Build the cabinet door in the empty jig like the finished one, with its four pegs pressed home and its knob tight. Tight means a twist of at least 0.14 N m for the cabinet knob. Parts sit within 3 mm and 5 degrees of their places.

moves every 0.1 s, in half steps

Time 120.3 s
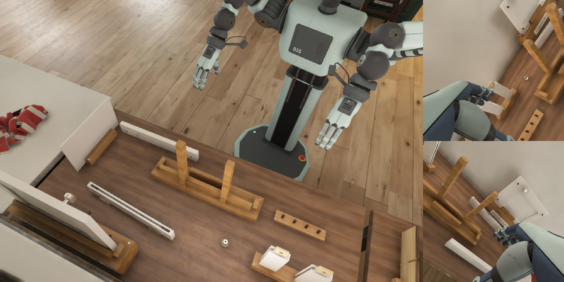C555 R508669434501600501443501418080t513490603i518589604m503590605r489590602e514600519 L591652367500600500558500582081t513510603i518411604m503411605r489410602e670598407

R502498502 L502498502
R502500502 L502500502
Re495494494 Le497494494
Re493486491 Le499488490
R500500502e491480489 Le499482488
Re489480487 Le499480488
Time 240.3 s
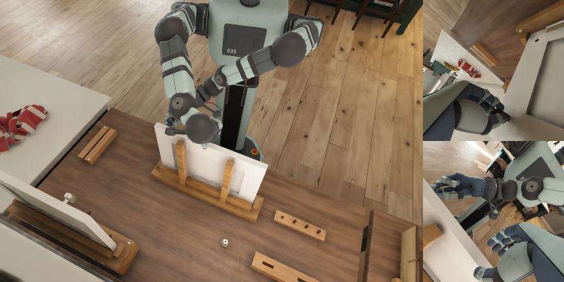C555 R508671370499600501533499594037t512515604i518564606m504564605r490564602e482610415 L476685394457514411575451456000t513466604i520451605m505457604r492464547e560612405

hold
hold
hold
L500498498498502500500
L499498494
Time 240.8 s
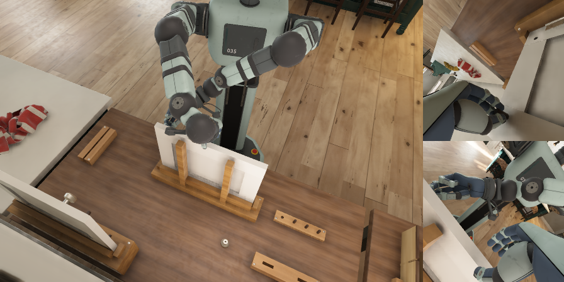C555 R508671370499600501533499594037t512515604i518564606m504564605r490564602e482610415 L475685393456513411575451456000t513466604i520451605m505457604r492464547e560612405

L499500490496504502500
L497500492
L500498496498502500500
hold
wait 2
Lt501497499i499504499m500499501
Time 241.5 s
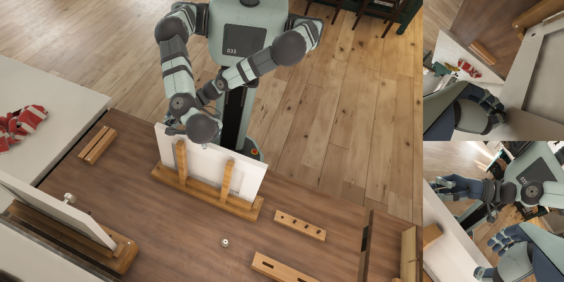C555 R508671370499600501533499594037t512515604i518564606m504564605r490564602e482610415 L475685391454511412575451455000t513466604i520451605m505457604r492464547e560612405

L502500502t500501500i500501500m500499500
Li500499500
Lt500501500
Lt500501500i500499500m500498501
Lt500501500i500499500m500497501
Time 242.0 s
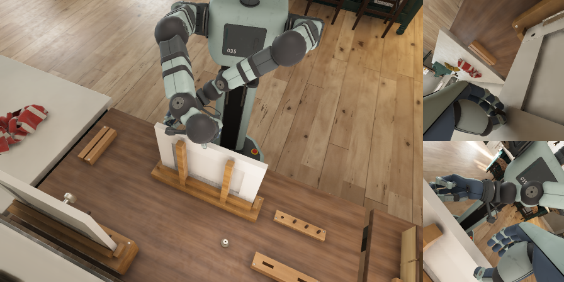C555 R508671370499600501533499594037t512515604i518564606m504564605r490564602e482610415 L475685391454511412575451455002t512468604i521449606m505457604r492464547e560612405

Lt500505500i500495500m500492501
L502498504t500509500i500491499m500485500r500501504
L508498519i499492499m501484500r500502505e504504496
L516498534502500502500i499497499m501492500r500502506e506504495
L529500541509496505500i499501500m500499500r500501505e515504490
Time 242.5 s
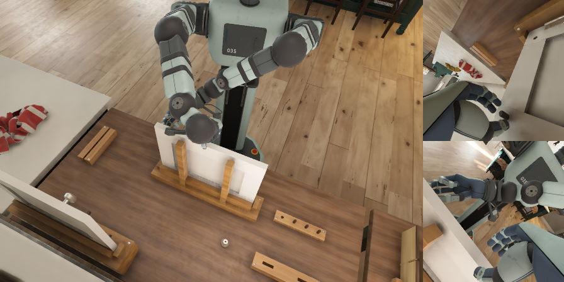C555 R508671370499600501533499594037t512515604i518564606m504564605r490564602e482610415 L476686395454512412575451455023t512476604i520441605m505441604r492466552e561612405

L542502536519492510500i500503501m500503501e526508485
L572514510534484516500r500500502e559512471
L601528485545474521500t500501500e585514464
L617536467547468521500e599522465
L618540459542466519500e605530468
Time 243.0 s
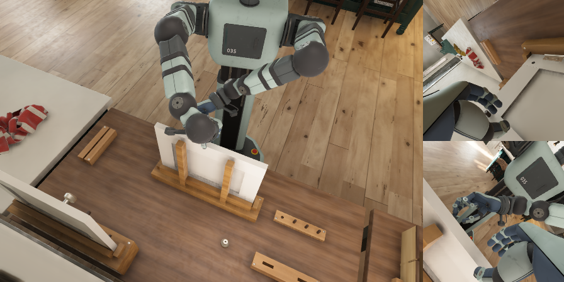C555 R508671370499600501533499594037t512515604i518564606m504564605r490564602e482610415 L497691395467534412588477458021t512477604i520443606m505444605r492466555e577615397

L614546457540466518500e608538474
L612548455540466516500e609538486
L610548456540464516500e610532496
L612548453538462514500
L609550450538460514500
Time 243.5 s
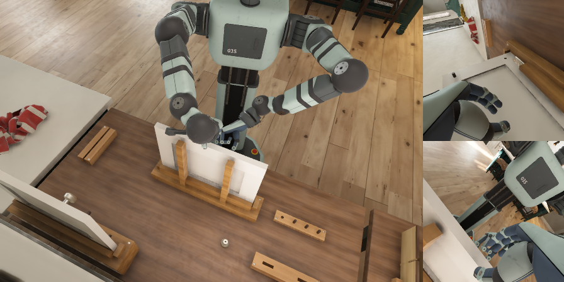C555 R508671370499600501533499594037t512515604i518564606m504564605r490564602e482610415 L528705382488562423599502486021t512478604i520444606m505444605r492466555e606624395

L609550446538460514500
L608548444538458514500
L608546442538456514500e569504526
L606546438538454514500e555506524
L605544432538452514500e540504520
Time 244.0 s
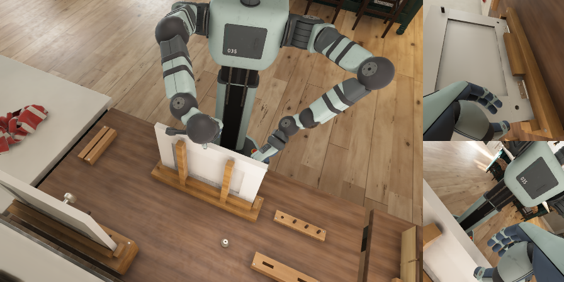C555 R508671370499600501533499594037t512515604i518564606m504564605r490564602e482610415 L557719366504585448595512528021t512478604i520444606m505444605r492466555e625626401

L600540426538452514500e530506515
L594536425536450514500e521514510
L585530428534452514500
L575524431530454513500
L563522435526454513500
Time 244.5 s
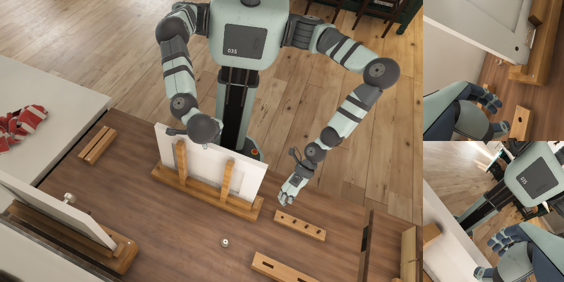C555 R508671370499600501533499594037t512515604i518564606m504564605r490564602e482610415 L582729347508598482573507568021t512478604i520444606m505444605r492466555e631629403

L552522440522454514500
L539526449520454516500
L528530463516456514500
L514532480509472509500
L504532496
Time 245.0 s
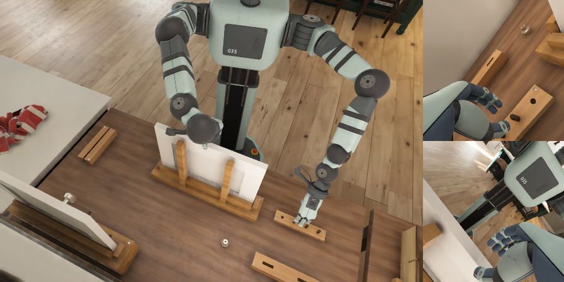C555 R508671370499600501533499594037t512515604i518564606m504564605r490564602e482610415 L591736336500600500543500590021t512478604i520444606m505444605r492466555e627637401

L498520502
hold
hold
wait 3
L496496502
hold
